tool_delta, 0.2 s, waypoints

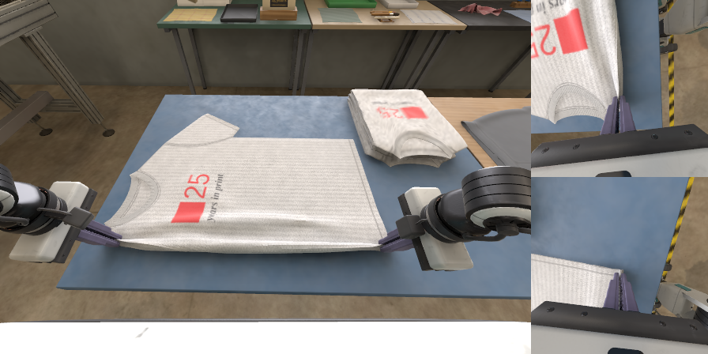R 275 463 157, 0 99 12, -2 12 -99, 4. L -351 462 169, 0 99 13, -2 13 -99, 4. Base. Head 0 53. Camera 485, 0 80 60, 100 0 0

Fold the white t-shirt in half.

R499500500500500500522 L501500500500500500522 B500500500
